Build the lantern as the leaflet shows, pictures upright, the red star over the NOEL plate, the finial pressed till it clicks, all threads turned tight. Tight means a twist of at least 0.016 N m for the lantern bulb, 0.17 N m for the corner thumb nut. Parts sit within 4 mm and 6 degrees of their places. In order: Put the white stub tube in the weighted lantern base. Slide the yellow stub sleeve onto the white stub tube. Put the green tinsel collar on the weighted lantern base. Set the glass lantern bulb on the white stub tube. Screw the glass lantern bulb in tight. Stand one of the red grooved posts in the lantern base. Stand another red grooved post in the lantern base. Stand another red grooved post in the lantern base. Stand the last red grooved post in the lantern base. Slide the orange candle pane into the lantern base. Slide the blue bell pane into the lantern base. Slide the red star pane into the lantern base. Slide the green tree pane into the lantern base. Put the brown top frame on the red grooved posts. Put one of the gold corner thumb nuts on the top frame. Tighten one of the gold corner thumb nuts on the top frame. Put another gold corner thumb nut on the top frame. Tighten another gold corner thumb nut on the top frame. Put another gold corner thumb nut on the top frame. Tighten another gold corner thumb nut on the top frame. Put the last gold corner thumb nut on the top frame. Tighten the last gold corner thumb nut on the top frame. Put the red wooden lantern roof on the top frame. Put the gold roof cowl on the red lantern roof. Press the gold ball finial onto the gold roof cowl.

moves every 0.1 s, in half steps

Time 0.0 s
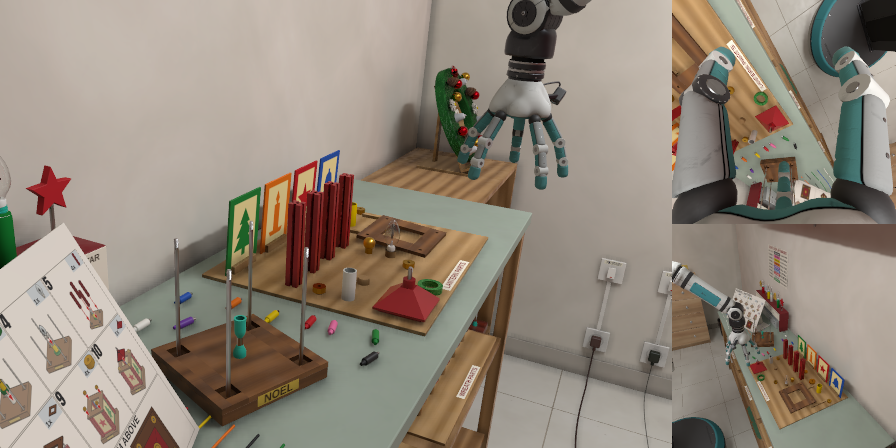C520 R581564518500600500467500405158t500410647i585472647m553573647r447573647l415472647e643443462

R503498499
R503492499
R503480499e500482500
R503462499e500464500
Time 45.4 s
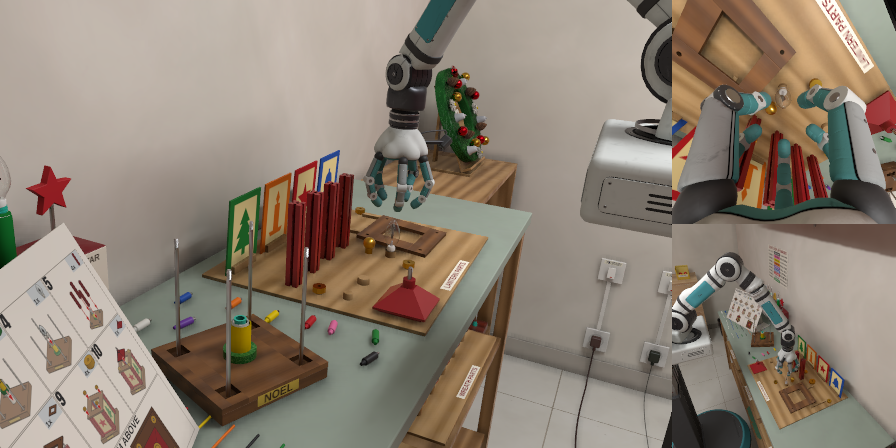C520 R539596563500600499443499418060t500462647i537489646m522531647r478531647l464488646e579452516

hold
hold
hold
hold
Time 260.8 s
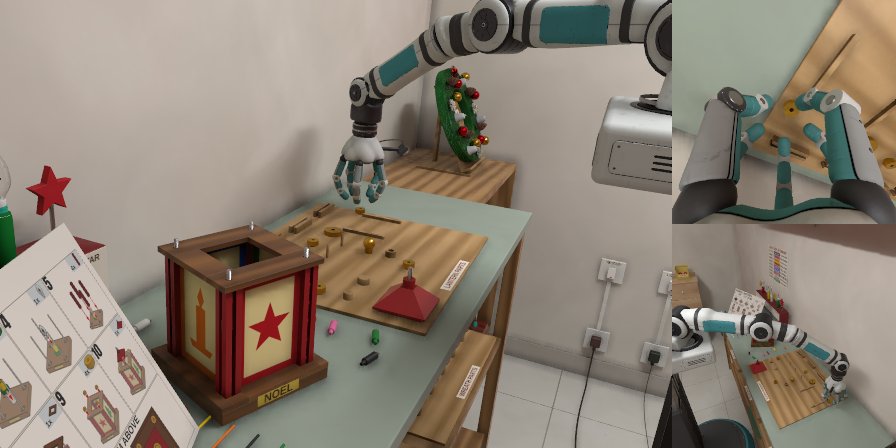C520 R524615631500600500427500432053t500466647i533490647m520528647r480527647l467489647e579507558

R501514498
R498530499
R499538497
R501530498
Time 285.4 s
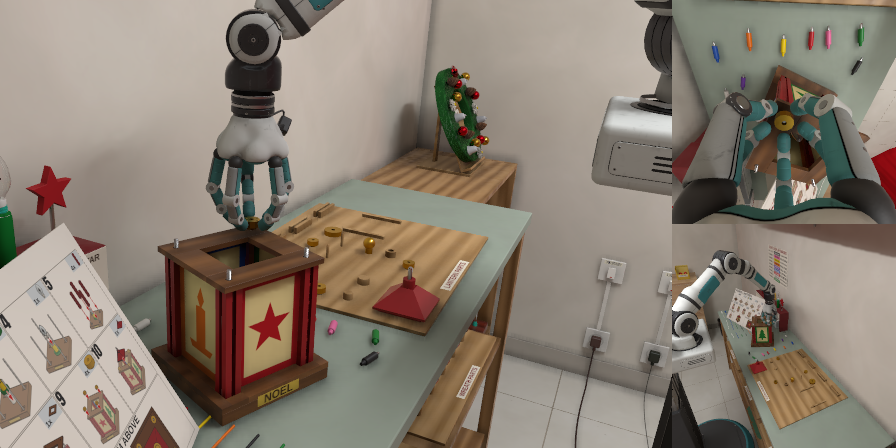C520 R475577471500600500533500406036t500474646i525492647m515521647r485521646l476492646e559456480

R503500502499396502500
R503500502500394500500
R502500501500394500500
R503500499500396500500
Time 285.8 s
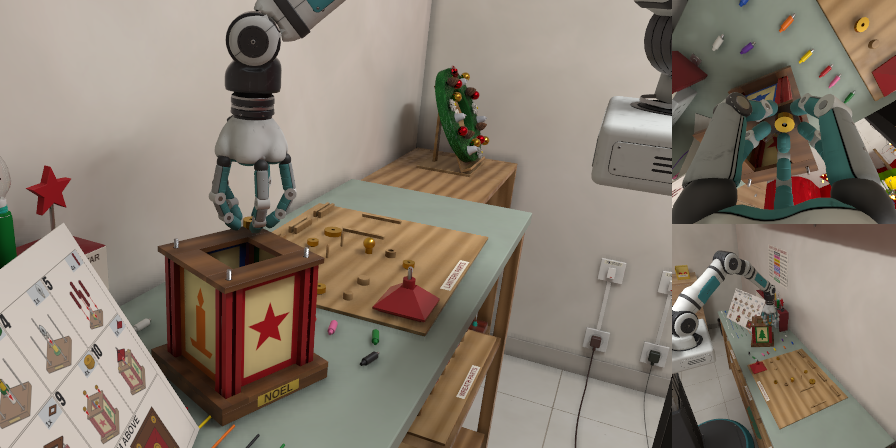C520 R475577471500600500590499456036t500474646i525492647m515521647r485521646l476492646e559456480

R504498500500406500500
R503498502500442500500
hold
R503498502499498502500
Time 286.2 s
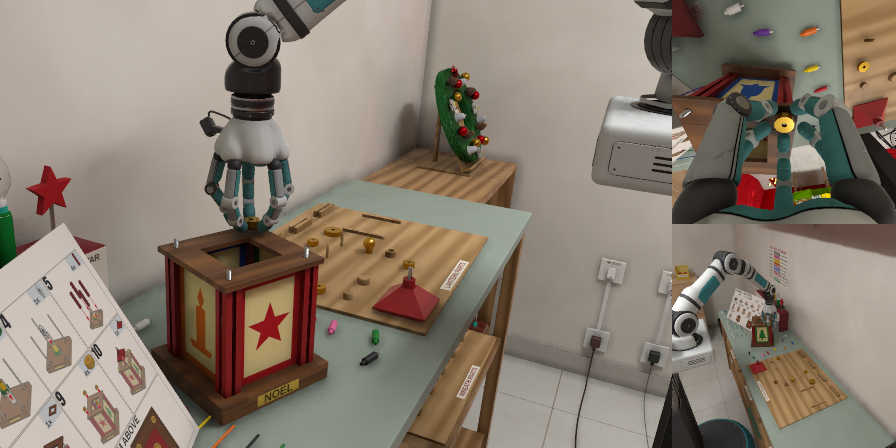C520 R475577471501600500599499490036t500474646i525492647m515521647r485521646l476492646e559456480

hold
hold
Rt500501500i498501500m499498500r501499500l501500500
Rt500505500i495502500m497496500r503496500l504501500
R502496501500502500500t500508500m497496500r505494500
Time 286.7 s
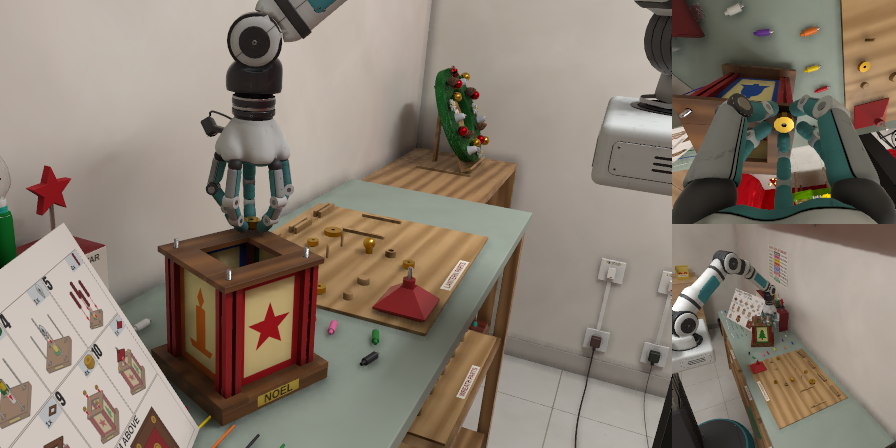C520 R475577471500600500599500489031t500477646i523493647m514519647r486519646l477492646e559456480

R502498501500506500500t500504500i495502500m497496500r503497500l504502500
R503498499500520500500t500504500i495502500m497496500r503496500l504502500
R504498500500540500500t500503500i495501500m497496500r502497500l504502500
R503498502500570500500t500502500i498500499m499498499r501499500l502501500
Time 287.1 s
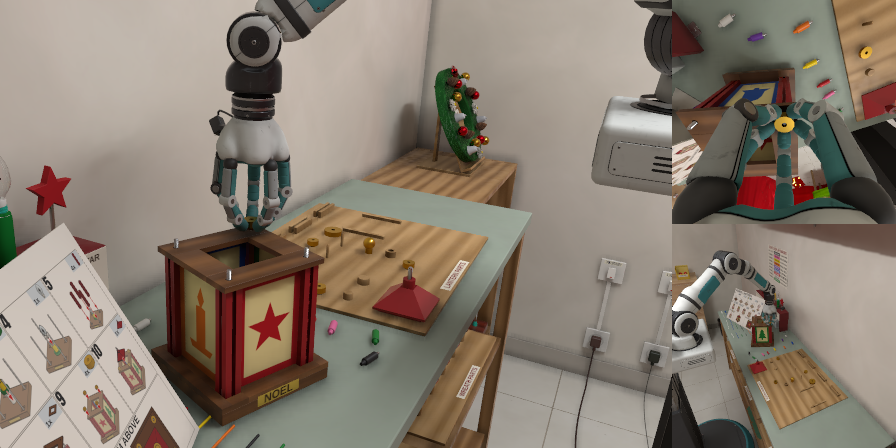C520 R475577471500600500595500468022t500481647i518493648m512516647r489516647l481494647e559456480

R503500502500594500500t500504498i493503496m496494496r503495497l505501497
R502500501500606500500t500508495i488506492m492490492r507490492l511503493
R503498499500608500500t500512493i483507489m489486489r510485489l516504490
R503496499500608500500t500513492i481508488m487484488r511483488l518505489
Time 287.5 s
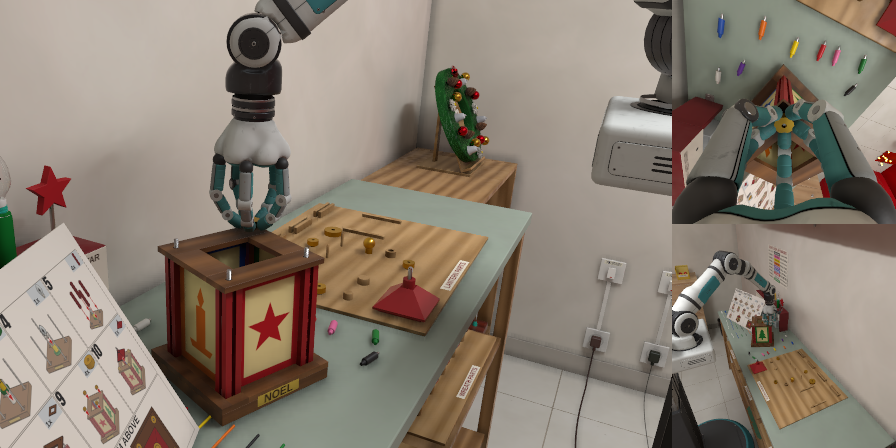C520 R475578471500600500545500411019t500483646i516493646m510514645r490515645l483494645e559456480

R503496499500608500500t500513492i481509487m488484488r511483488l518506489
R502496501500608500500
R502496501500608500500
R502496501500608500500i481509488
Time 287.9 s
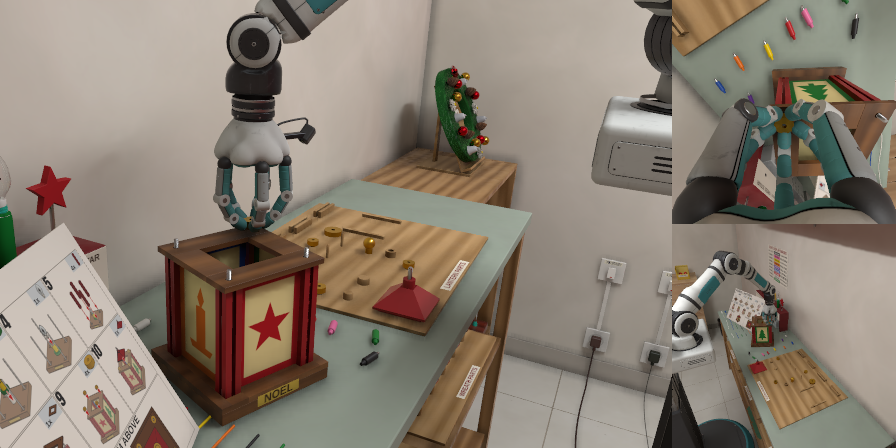C520 R475578471500600500467500405019t500483645i516494646m510514645r490514645l484494645e559456480

R503496499500608500500
R503496499500608500500
R502496501500606500500
R502496501500606500500
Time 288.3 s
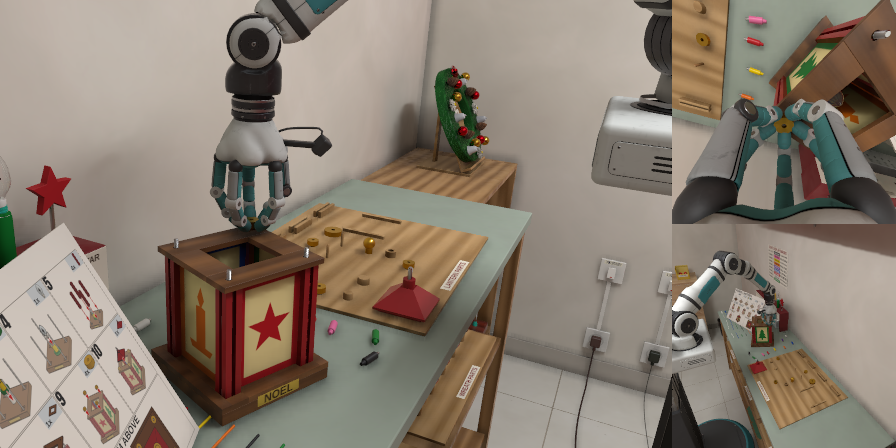C520 R475578471501600500410500457019t500483645i516494646m510514645r490514645l484494645e559456480

R502496501500608500500
R502496501500608500500
R502496501500608500500
R502496501500608500500
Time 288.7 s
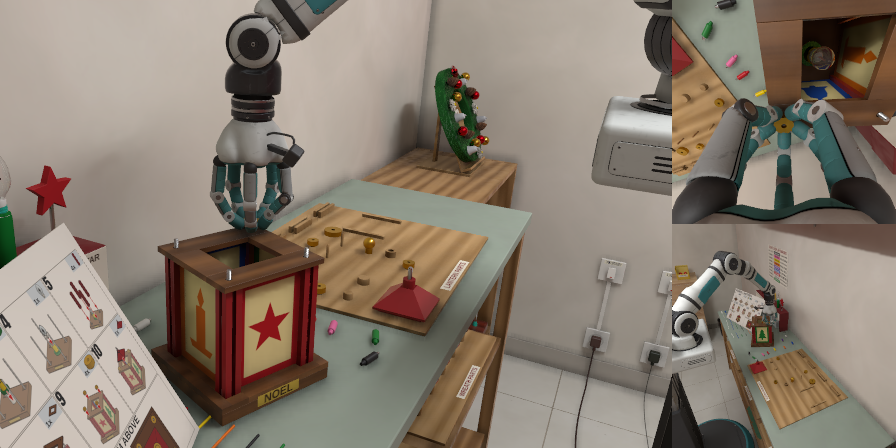C520 R475578471501600500406501534019t500483645i516494646m510514645r490514645l483494645e559457480

R502496501500608500500t500513492i482510488r510482488l517507489
R502496501500608500500
R502496501502608501500
R503496502502608501500m490483489l517508489
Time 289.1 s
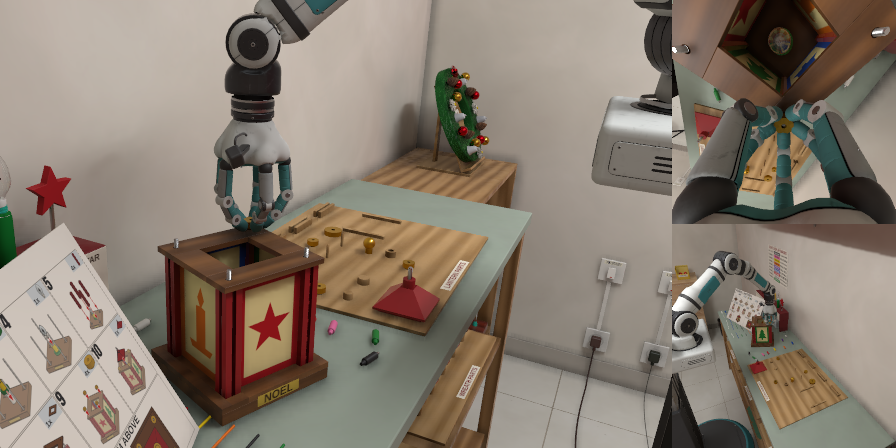C520 R475578471501600500459500591019t500483645i516494645m510515645r489514645l483494645e559457480

R503496502499608502500
R503496502499608502500
R503496502500608500500
R502496501500606500500
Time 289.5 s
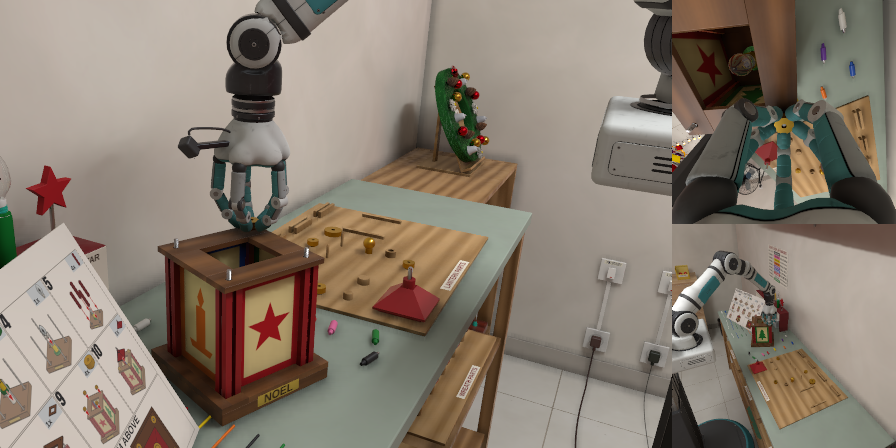C520 R475578471500600500537500593019t500483645i516494646m510514646r490514645l483495645e559456480

R502496501500606500500
R503496502500608500500
R504496500500608500500
R504496500500588500500
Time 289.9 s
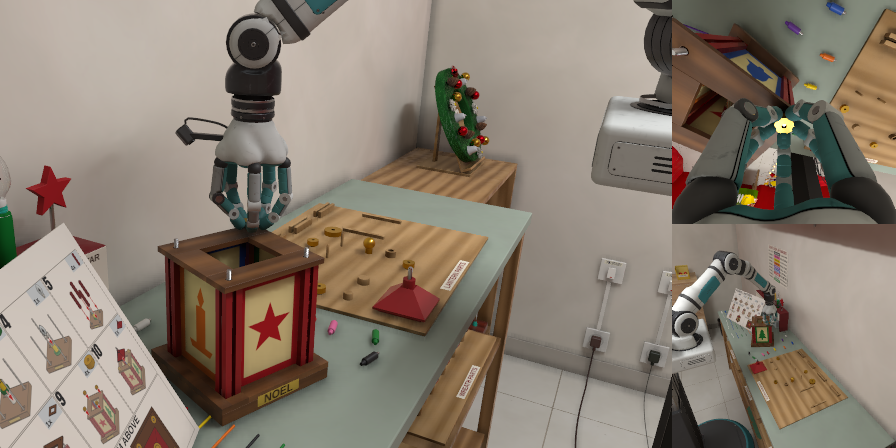C520 R475578471500600500591500541019t500483645i516494646m510514646r490514645l483495645e559456480

R504496500500546500500
hold
Rt500509495i488508492m493488492r508487491l512506493
Ri487509492m493487492r508486491
Rt500505497i493505496m496493496r504492495l507504496
Rt500501500i499500500m499499500r500499500l501500500
Rt500500499i500500499m500501500r500501500l499500500
R502494501t500500499
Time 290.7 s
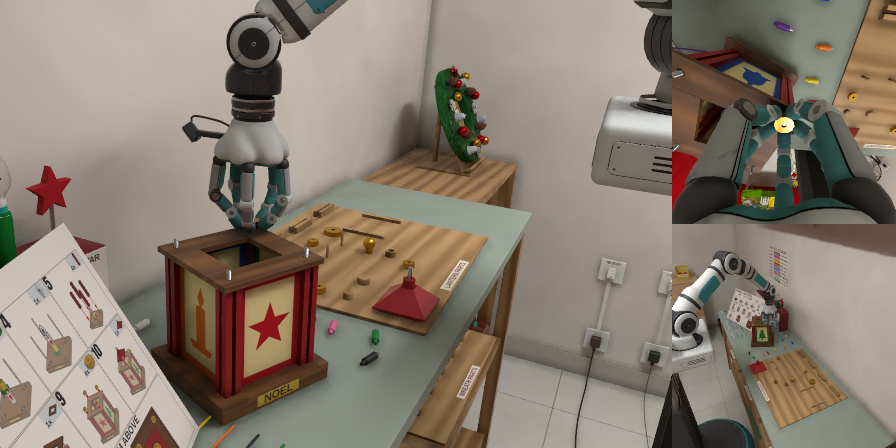C520 R475578471500600500596500530021t500482646i518494646m511515646r489515646l482494646e559456480

R502494501500496500500t500500499i500500499m500500499r499500499
R503492502500490500500t500499499i500500499m500500499r499500499l499500499
R503492502499470502500t500496500i504499500m502503499r497503499l496499499
R503494502499434502500t500495500i504499500m503504499l495498499
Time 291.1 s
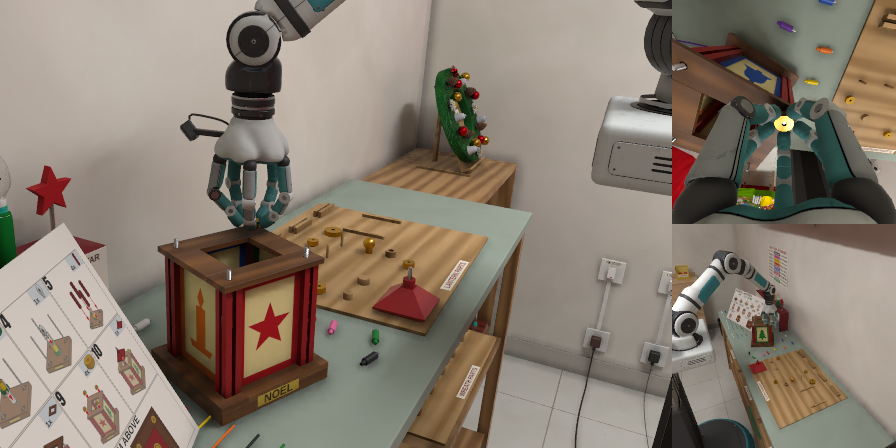C520 R475577471500600500592500540025t500480645i519493646m512517646r488516645l481494645e559456480

R502498501500406500500t500497500m502503500r498503500l497499500
R502498501500396500500t500498501i503499500m502502501r499502501l498499501
R503498499500396500500t500498501m501502501r499502501l499500501
R503496502500396500500i502500501m501501501l498500502
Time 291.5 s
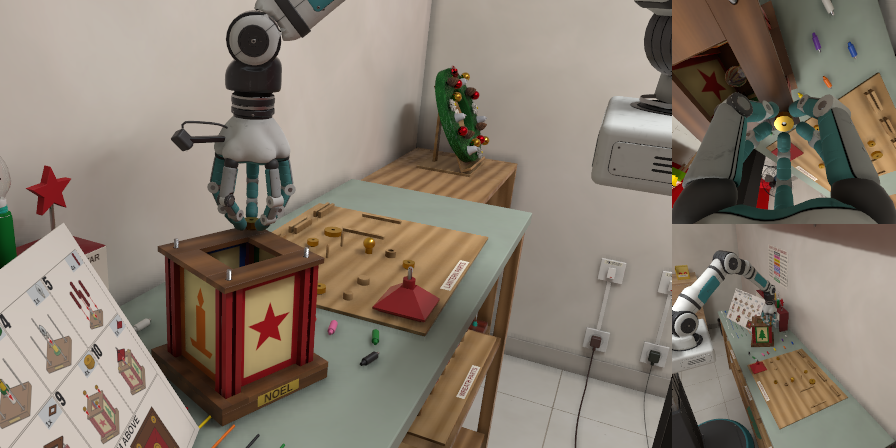C520 R475577471500600500551500586032t500476645i523492646m514520646r486519645l477493645e559456480

R503496502500396500500r499501501
R503498502499394502500t500499501i501500501r499501501
R503498499499394502500
R502498501500396500500l500499500
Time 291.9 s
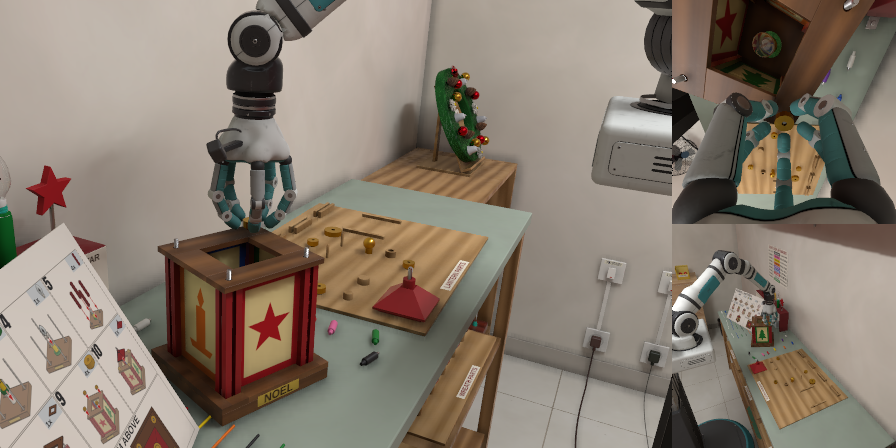C520 R476577471500600500466500594036t500474647i525492647m515521646r485521647l475492647e559456480

R502496501500396500500
R503498502500394500500
R503498502500394500500
R502498501500396500500
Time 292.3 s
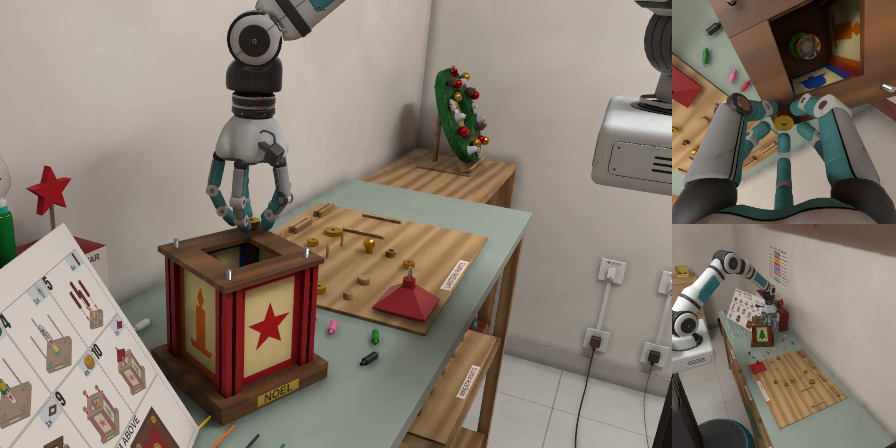C520 R475577471500600500410500543036t500474647i525492647m515521646r485521647l475492647e559456480

R503496499500396500500
R504496500500394500500
R503498502500394500500
R502498501500396500500
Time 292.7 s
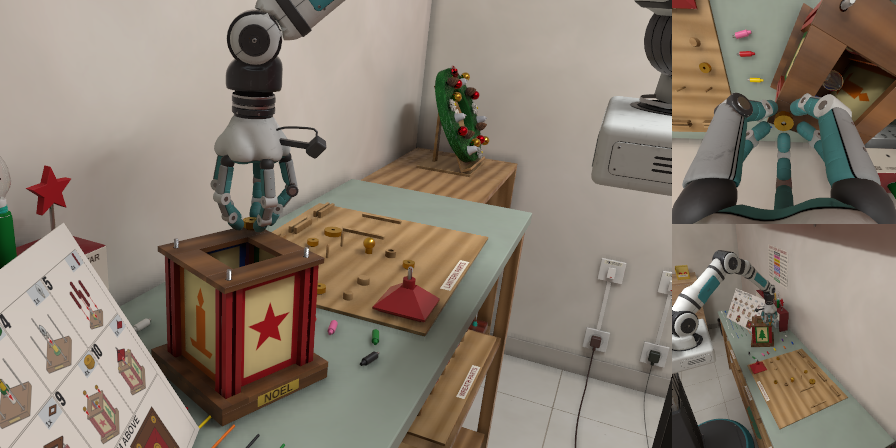C520 R475577471500600500405500468036t500474647i525492647m515521646r485521647l475492647e559456480

R502498501500396500500
R504496500500394500500
R503496502500394500500
R502496501500396500500
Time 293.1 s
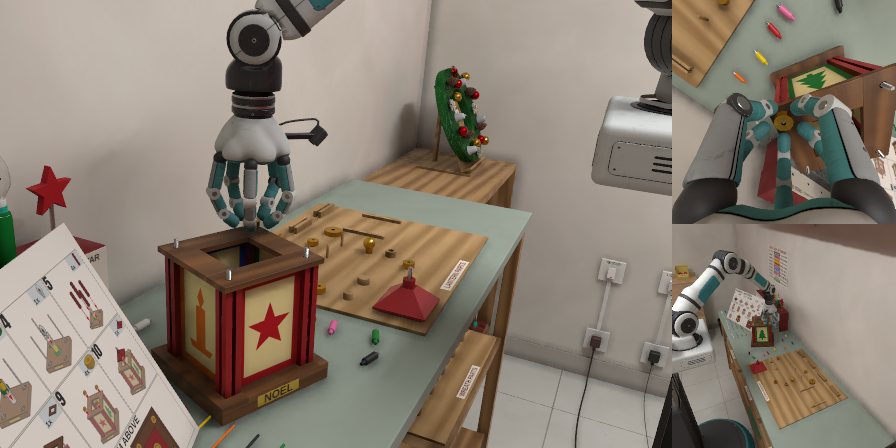C520 R475577471500600500455500410036t500474647i525492647m515521646r485521647l475492647e559456480

R502498501500396500500
R504500500499394502500
R504500500499394502500
R503500502500396500500
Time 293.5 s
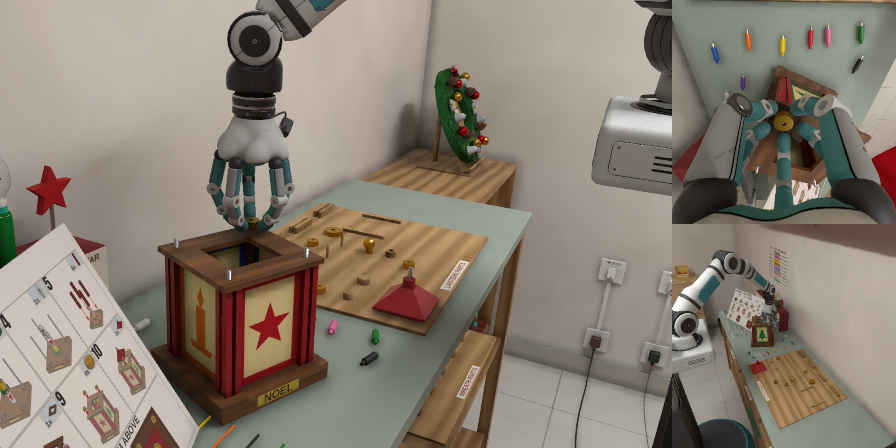C520 R476577471500600500522500402036t500474647i525492647m515521646r485521647l475492647e559456480

R502500501500396500500
R502500501500396500500
R503500502500394500500
R503498502500394500500
